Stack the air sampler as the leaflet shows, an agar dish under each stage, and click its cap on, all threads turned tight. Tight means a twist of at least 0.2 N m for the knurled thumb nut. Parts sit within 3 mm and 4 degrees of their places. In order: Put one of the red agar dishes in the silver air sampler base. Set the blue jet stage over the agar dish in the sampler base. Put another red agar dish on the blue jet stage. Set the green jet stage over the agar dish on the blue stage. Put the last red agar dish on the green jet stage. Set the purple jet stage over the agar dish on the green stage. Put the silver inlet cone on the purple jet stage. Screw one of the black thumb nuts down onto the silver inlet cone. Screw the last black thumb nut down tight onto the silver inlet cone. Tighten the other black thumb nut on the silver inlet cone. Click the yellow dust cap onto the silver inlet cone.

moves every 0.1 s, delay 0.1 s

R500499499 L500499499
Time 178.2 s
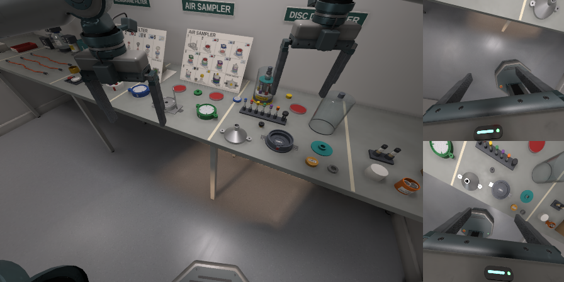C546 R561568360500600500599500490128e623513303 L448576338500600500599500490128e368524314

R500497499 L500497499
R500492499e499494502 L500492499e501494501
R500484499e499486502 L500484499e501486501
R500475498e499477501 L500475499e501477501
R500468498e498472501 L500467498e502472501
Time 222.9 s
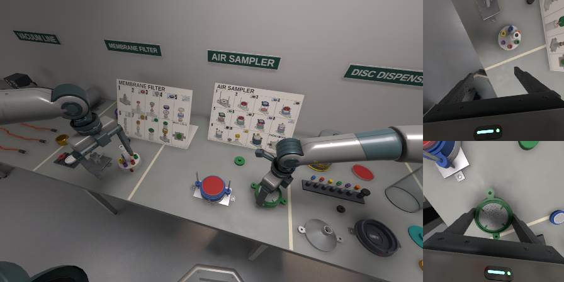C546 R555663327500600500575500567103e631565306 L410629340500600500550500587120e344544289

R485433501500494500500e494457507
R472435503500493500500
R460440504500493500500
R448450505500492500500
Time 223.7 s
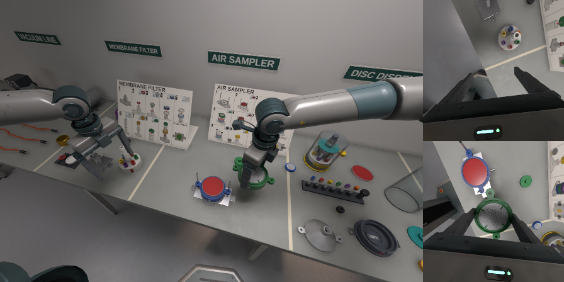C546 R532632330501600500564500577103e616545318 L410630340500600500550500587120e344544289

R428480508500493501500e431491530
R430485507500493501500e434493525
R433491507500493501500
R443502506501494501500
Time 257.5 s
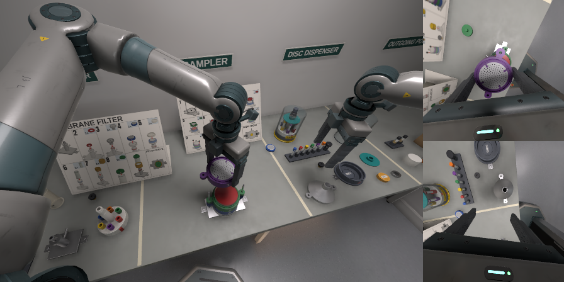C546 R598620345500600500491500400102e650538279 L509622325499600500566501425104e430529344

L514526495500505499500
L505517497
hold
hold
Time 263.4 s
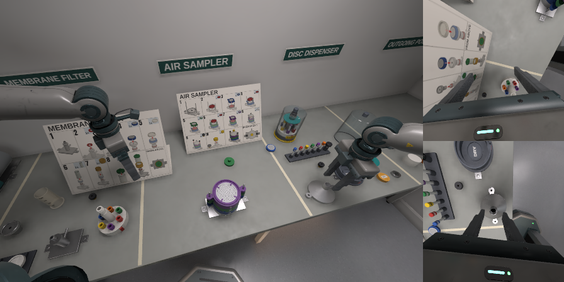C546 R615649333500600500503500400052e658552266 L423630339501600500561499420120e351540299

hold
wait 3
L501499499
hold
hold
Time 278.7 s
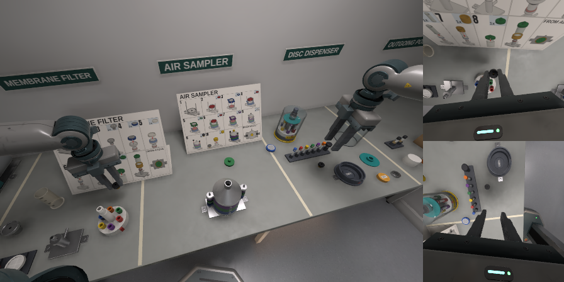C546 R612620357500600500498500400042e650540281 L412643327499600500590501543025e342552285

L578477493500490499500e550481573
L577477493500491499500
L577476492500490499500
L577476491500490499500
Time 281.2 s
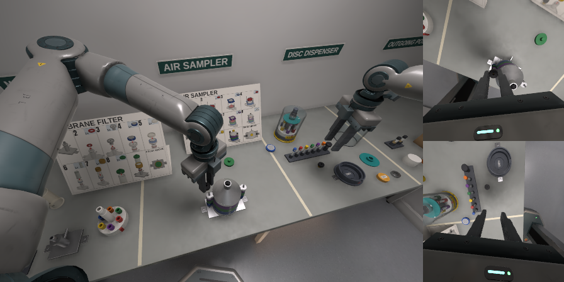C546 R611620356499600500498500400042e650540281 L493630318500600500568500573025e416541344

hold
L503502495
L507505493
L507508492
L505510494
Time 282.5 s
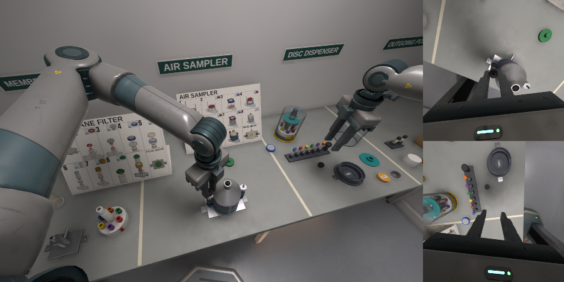C546 R611620356499600500498500400042e650540281 L496637316500600500568500573025e419546345

hold
L499500499500523500500
L499500499501546500500e502494500
L499500499501566500500
L499500499500574500500
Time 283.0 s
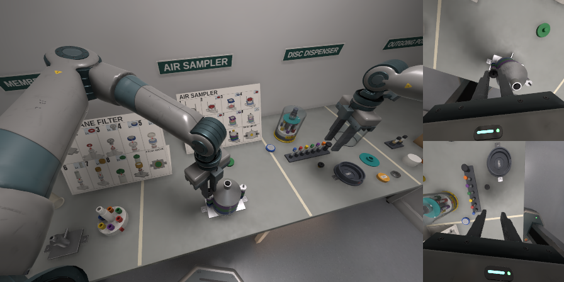C546 R611620356499600500498500400042e650540281 L496637316500600500579500561025e419546345

L499500499500577500500e501491500
L499500499500578500500
L499500499500579499500
L499500499500579499500e501492499
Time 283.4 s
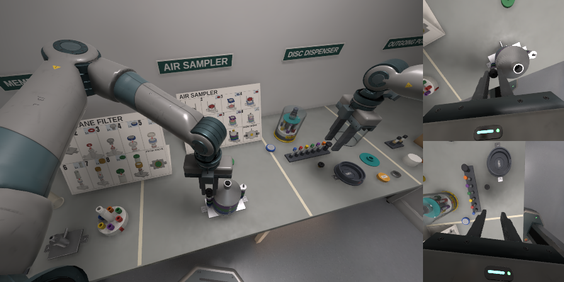C546 R611620356499600500498500400042e650540281 L496636317500600500600500497025e420543345

L499500499500579499500
L499500499500578500500
L499500499500578500500
L499500499500578500500e502493500
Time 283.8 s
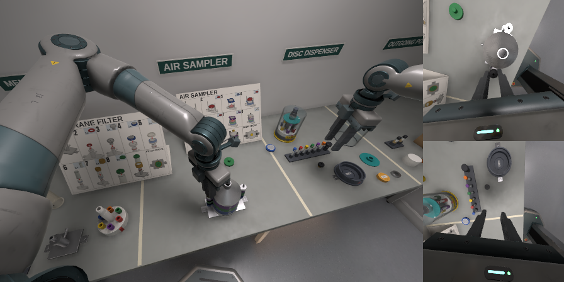C546 R611620356499600500498500400042e650540281 L496636317500600500557500418025e421540345

L499500499500579500500
L499500499500579500500
L499500499500579500500
L498500499500578500500e503492499
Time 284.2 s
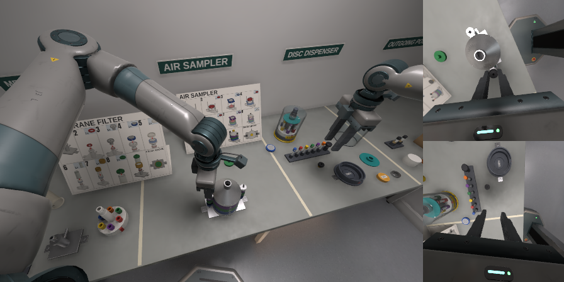C546 R611620356500600500498500400042e650540281 L496637317500600500478500402025e422538345

L498500499500578500500
L498500499500579500500
L498500499500579500500
L499500499500579500500
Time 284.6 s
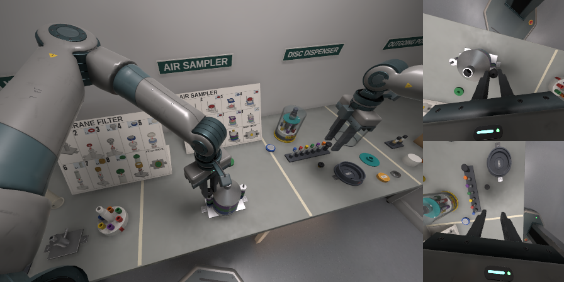C546 R611620356499600500498500400042e650540281 L496637316500600500413500450025e423536345

L499500499500578500500e502494500
L499500499500578500500
L499500499500579500500
L499500499500579500500e504493499
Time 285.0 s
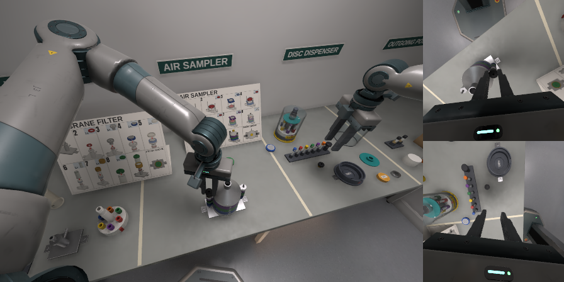C546 R611620356500600500498500400042e650540281 L496637316500600500405500530025e424534344

L499499499500579500500
L499499499500578500500
L499499499500578500500
L499499499500575500500e500495500
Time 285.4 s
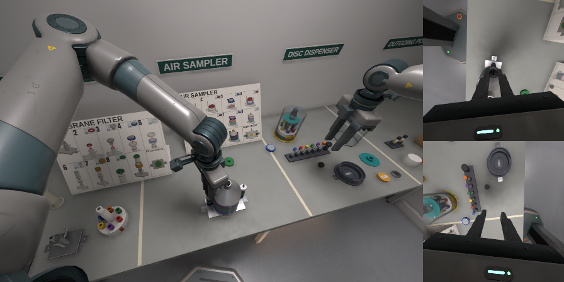C546 R611620356500600500498500400042e650540281 L496636316499600500458499591025e425532344

L499499499499556500500
hold
hold
hold
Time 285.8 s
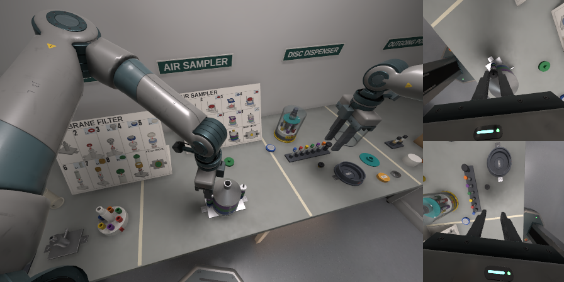C546 R611620356500600500498500400042e650540281 L496637316500600501522500598025e426531344

L499499499500502500500
hold
hold
hold
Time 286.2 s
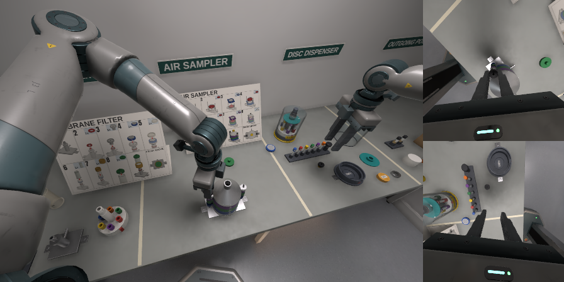C546 R611620356500600500498500400042e650540281 L496637316500600500526500597025e426531344

L499499499500500500510
L499499499500500500507
L499500499500496500500
L498500499500477500500
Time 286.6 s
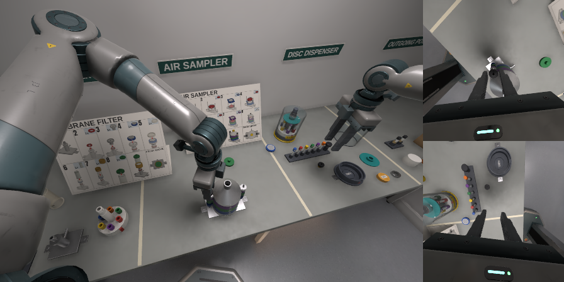C546 R611620356499600500498500400042e650540281 L496637316500600500526500596032e426531344

L498500499500454500500e496504501
L498499499500436500500
L499499499500427500500
L499499499500423500500e497506501
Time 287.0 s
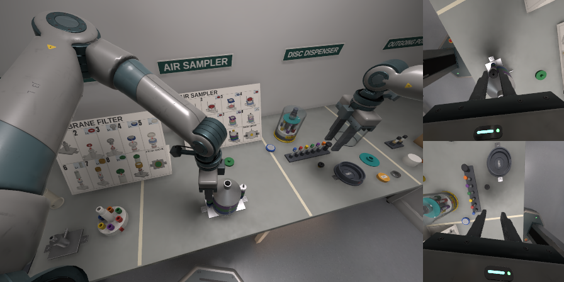C546 R611620356499600500498500400042e650540281 L495637317499600500491500600032e425531344

L500499499500422500500
L499499499500421500500
L499500499500421500500
L499500499500421500500e495506501
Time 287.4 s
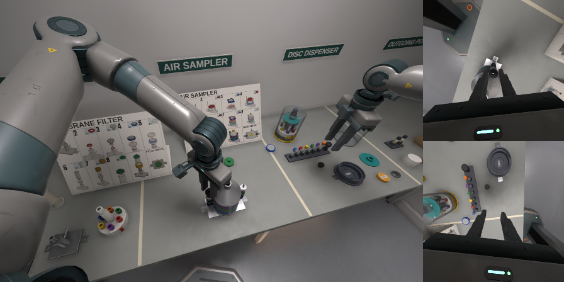C546 R611620356499600500498500400042e650540281 L496637316499600500421500562032e424533344

L499500499500421500500
L499499499500421500500
L499499498500421500500
L499499499500422500500e498507500
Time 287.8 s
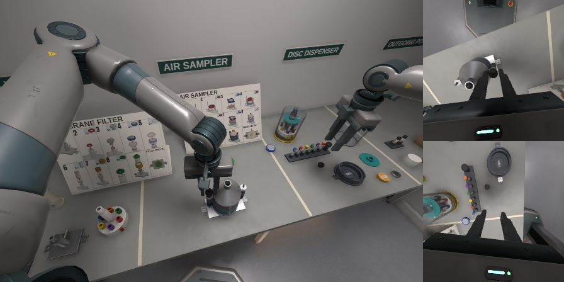C546 R611620356499600500498500400042e650540281 L496637317500600499401500483032e423535344

L499499499500422501500
L499500499500421501500
L499500499500421501500
L499500499500421500500e496507501
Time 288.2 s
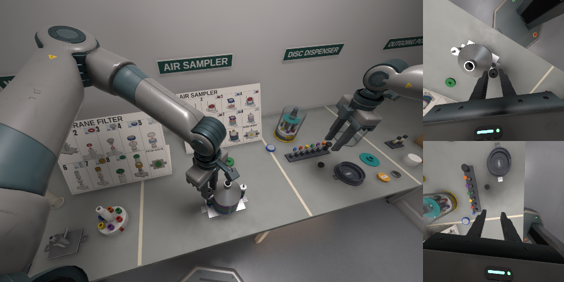C546 R611620356500600500498500400042e650540281 L496636316500600499446500416032e422537345

L499499499500421500500
L499499499500421500500
L499499499500421500500
L499499499500421500500e498508500
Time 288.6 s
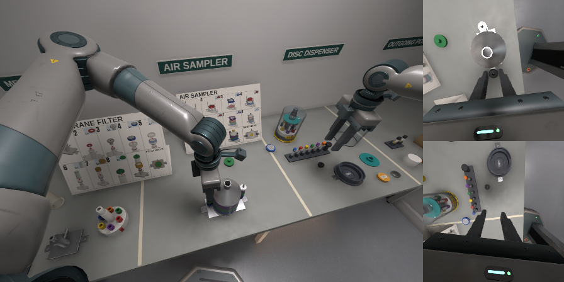C546 R611620356499600500498500400042e650540281 L496637316500600500526500403032e421540345

L499499499500421500500
L499499499500421500500
L499500499500421500500
L499500499500421500500e497508501
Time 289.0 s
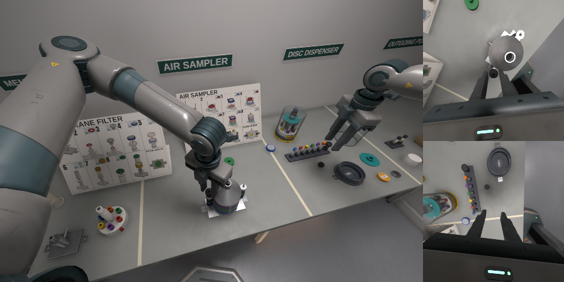C546 R611620356499600500498500400042e650540281 L496636317500600500589500454032e420542345

L499500499500421500500
L499499499500421500500
L499499499500425500500
L499499499500445500500e499507500
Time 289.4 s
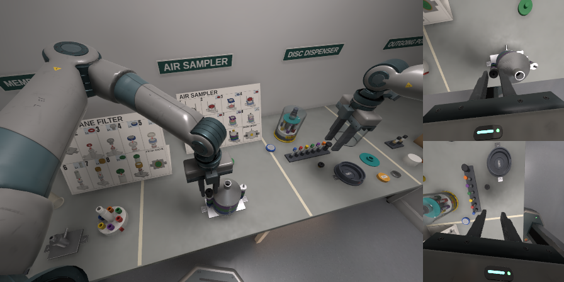C546 R611620356499600500498500400042e650540281 L496637316500600500594500535032e420544345

L499499499500467500500
hold
hold
hold
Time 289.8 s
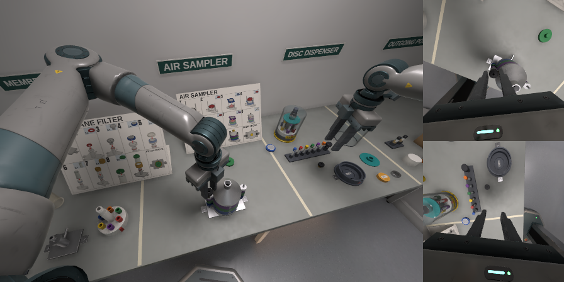C546 R611620356500600500498500400042e650540281 L496636316500600500568500573032e420546345

hold
L499500499500500500481
hold
hold
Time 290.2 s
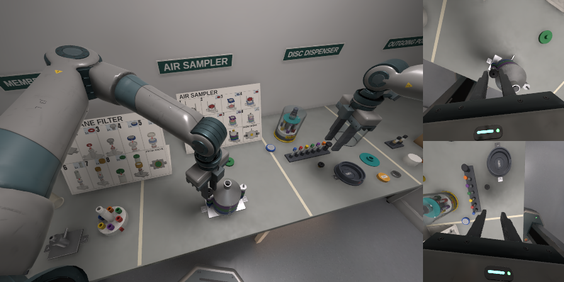C546 R611620356499600500498500400042e650540281 L496636316500600500566500575024e420546345

hold
L499500499500504500500
L499500499500523500500
L499500499500546500500e501494500
L499500499500564499500
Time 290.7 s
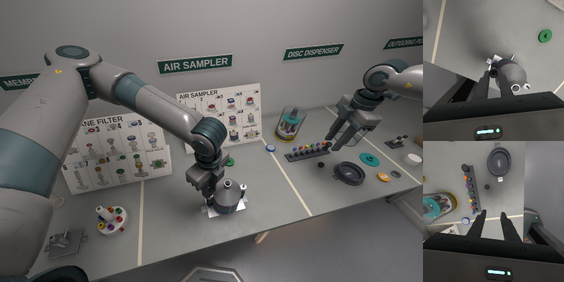C546 R611620356499600500498500400042e650540281 L496636316500600500570500572024e420546345

L499500499500574499500
L499500499500577499500e502492499
L499500499500578499500
L499500499500579499500
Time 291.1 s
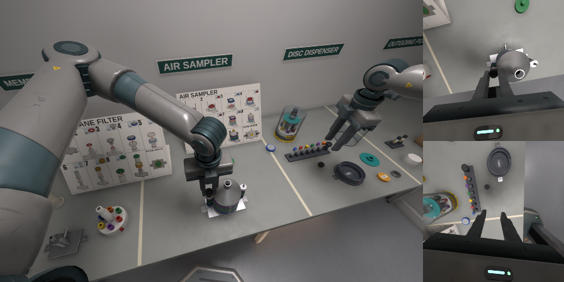C546 R611620356499600500498500400042e650540281 L496636316500600500600500509024e420543345

L499500499500579499500
L499499499500579499500e501492499
L499499499500579499500
L499499499500579499500
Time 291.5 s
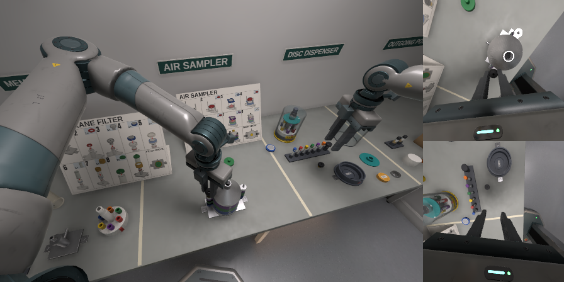C546 R611620356499600500498500400042e650540281 L496637316500600500574500432024e421541345

L499499499500579499500
L499499499500579499500e501493499
L499499499500579500500
L499499499500579500500
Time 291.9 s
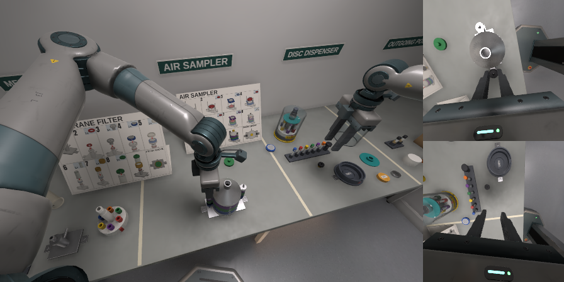C546 R611620356500600500498500400042e650540281 L496637316500600500500500400024e422539345

L499499499500579500500e504493499
L499499499500579500500
L499499499500579500500
L499499499500579500500e502493500
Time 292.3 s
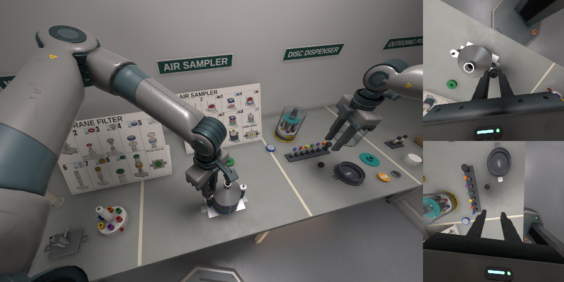C546 R611620356500600500498500400042e650540281 L496636316500600500426500433024e423536345

L499499499500579499500
L499499499500579499500
L499499499500579500500e501493500
L499499499500579500500
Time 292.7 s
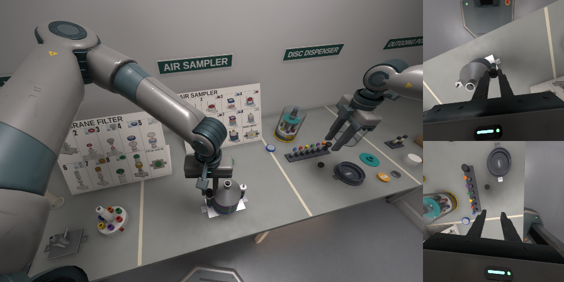C546 R611620356499600500498500400042e650540281 L496637316500600500400500510024e424535344

L499499499500579500500
L499499499500579499500e503493498
L498499499500579499500
L498499499500579500500
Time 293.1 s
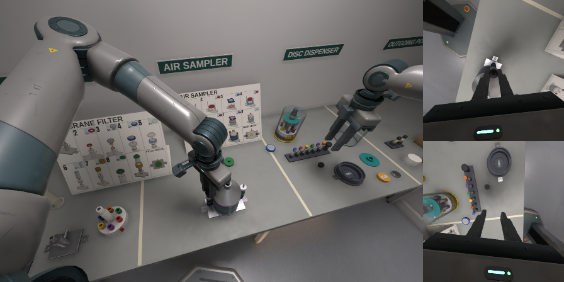C546 R611620356500600500498500400042e650540281 L496637316499600500440500580024e425533344

L498499499500575500500
L498499499500556500500
hold
hold
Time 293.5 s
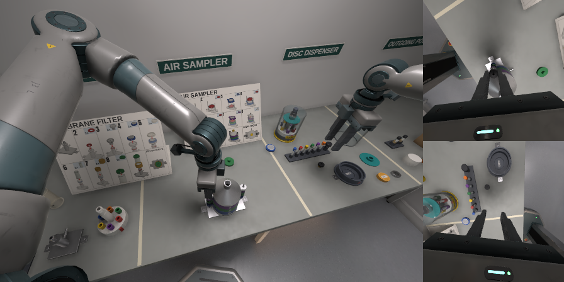C546 R611620356499600500498500400042e650540281 L496637316500600500507500600024e425531344

hold
hold
hold
L499499499500500500510
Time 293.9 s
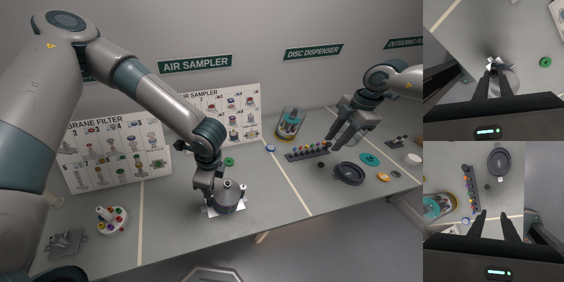C546 R611620356499600500498500400042e649540281 L495637316500600500526500596024e425531344

L499499499500500500507
hold
L499499499
L499499499500496500500
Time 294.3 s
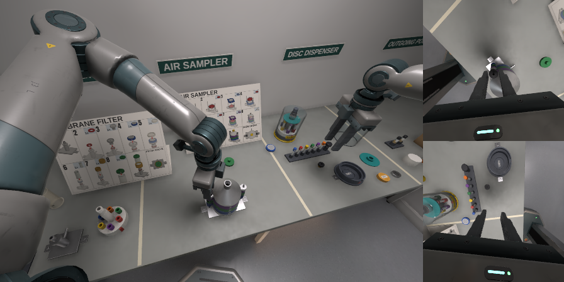C546 R611620356500600500498500400042e650540281 L496637316500600500527500596031e425531344

L499499499500477500500
L499499499500454500500e497503501
L499500499500436500500
L499500499500427500500
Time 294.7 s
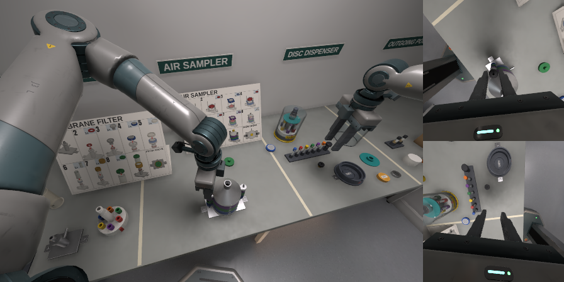C546 R611620356499600500498500400042e650540281 L496636316500600500509500600031e425531344

L499500499500423500500e497506501
L499499499500422500500
L499499499500421500500
L499499499500421500500
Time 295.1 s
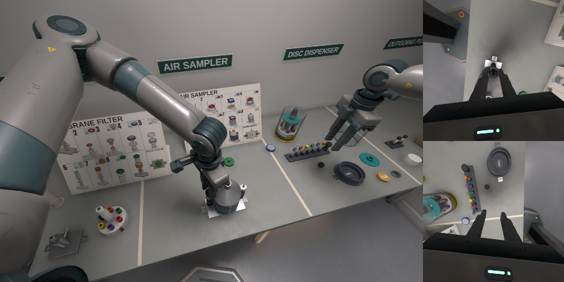C546 R611620356499600500498500400042e650540281 L496637316500600500444500583031e424533344

L499499499500421500500e496507501
L499499499500421500500
L499499499500421500500
L499500499500421500500e499506500
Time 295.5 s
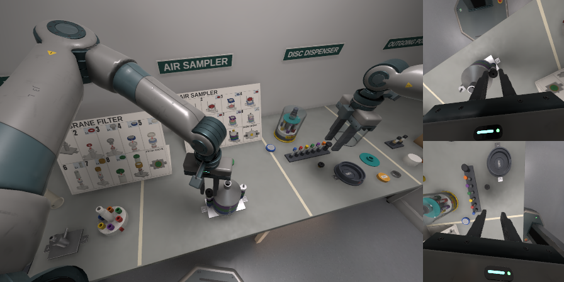C546 R611620356499600500498500400042e650540281 L496637317500600499400500504031e423535344

L499500499500421500500
L499499499500421501500
L499499499500421501500
L499499499500421501500
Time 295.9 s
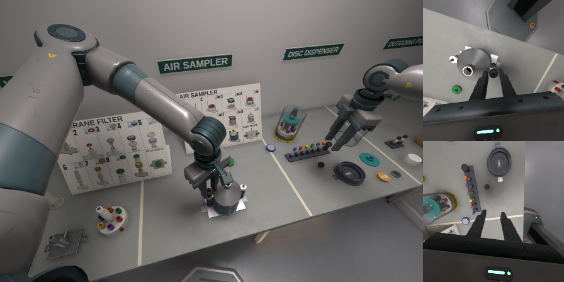C546 R611620356499600500498500400042e650540281 L496636316500600500430500429031e422536344

L499500499500421500500e497507501
L499500499500421500500
L498499499500421500500
L499499499500422500500
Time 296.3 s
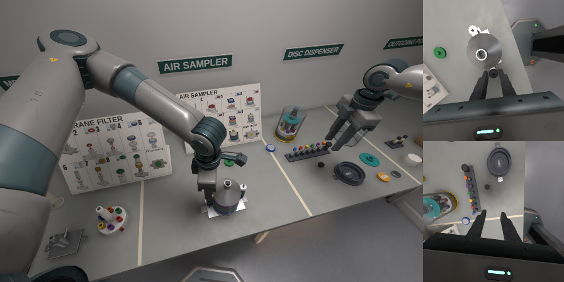C546 R611620356499600500498500400042e650540281 L496637316500600500505500400031e422539345

L499499499500422500500e498508500
L499500499500421500500
L499500499500421500500
L499499499500421500500
